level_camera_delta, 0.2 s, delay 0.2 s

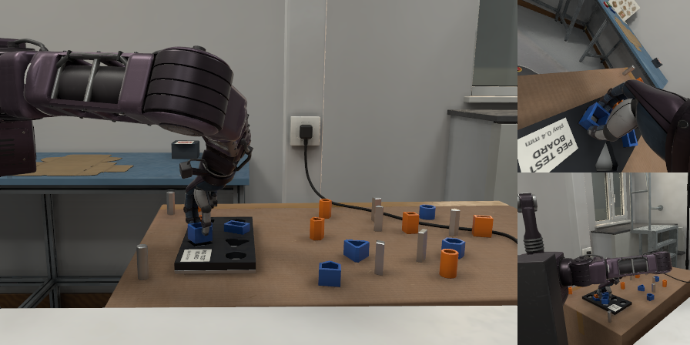R -113 266 853, 0 100 0, -53 0 85, 31, tips 14 13 105, 21 57 106, 5 57 105, -8 35 48, -18 35 43. Base. Camera 321, 0 19 98, 100 -1 0

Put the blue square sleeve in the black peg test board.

R500502501500500500485t501510499i499495499m499495498r500499501l500500500 B500500500
